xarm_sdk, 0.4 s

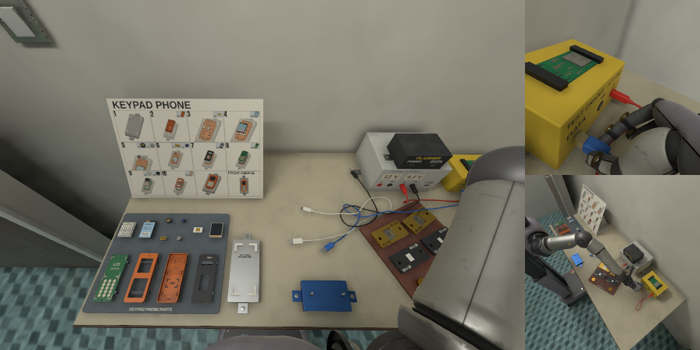R 471 -633 35, 52 3 -85, 2 -100 -3, 3, tips 18 29 104, 17 50 105, 5 37 53, -9 36 47. Base. Camera 126 -2 587, 61 0 -79, 0 -100 0
arm.set_servo_cartesian([470.6, -632.6, 35.3, -178.3, -31.6, 0.0])
arm.set_gripper_position(28)
arm.move_thumb(17.5, 28.6, 103.9)
arm.move_index(17.3, 50.3, 105.1)
arm.move_middle(5.3, 37.4, 52.7)
arm.move_ring(-9.1, 36.1, 47.2)
base.move(0.0, 0.0, 0.0)

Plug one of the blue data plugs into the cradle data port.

arm.set_servo_cartesian([475.4, -632.5, 35.2, -178.3, -31.5, 0.0])
arm.set_gripper_position(0)
arm.move_thumb(18.7, 47.7, 96.9)
arm.move_index(16.6, 31.4, 96.2)
arm.move_middle(5.3, 37.5, 52.6)
arm.move_ring(-9.1, 36.2, 47.2)
